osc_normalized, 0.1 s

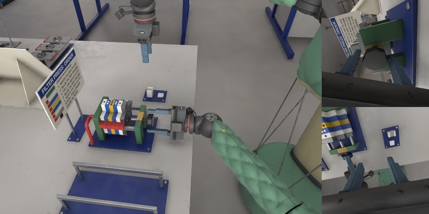R 751 -230 258, 0 0 -100, -41 -91 0, 51. L 786 -92 75, 91 -42 -1, 18 40 -90, 61. Camera 899 466 674, -19 -70 -68, -96 29 -3

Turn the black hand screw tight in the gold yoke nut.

[0.000, 0.000, 0.000, 0.000, 0.000, 0.000, 0.08, -0.001, 0.000, 0.002, -0.294, 0.138, 0.000, -0.12]
